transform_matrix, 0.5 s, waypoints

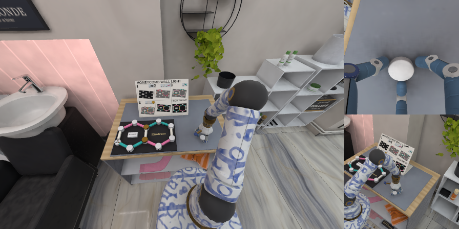R 451 -109 23, 0 0 -100, 100 0 0, 48, tips 0 -31 146, 28 17 146, -27 16 146. Base. Head -4 47. Camera 19 145 749, 68 -5 -73, -7 -100 0
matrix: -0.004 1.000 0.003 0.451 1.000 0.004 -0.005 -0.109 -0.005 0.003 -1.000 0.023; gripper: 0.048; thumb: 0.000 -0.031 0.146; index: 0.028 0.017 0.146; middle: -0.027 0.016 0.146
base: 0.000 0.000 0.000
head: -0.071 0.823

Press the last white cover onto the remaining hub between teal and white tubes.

matrix: -0.003 1.000 0.002 0.451 1.000 0.003 -0.004 -0.110 -0.004 0.002 -1.000 0.023; gripper: 0.024; thumb: 0.000 -0.023 0.145; index: 0.018 0.011 0.145; middle: -0.017 0.010 0.145
head: -0.073 0.823
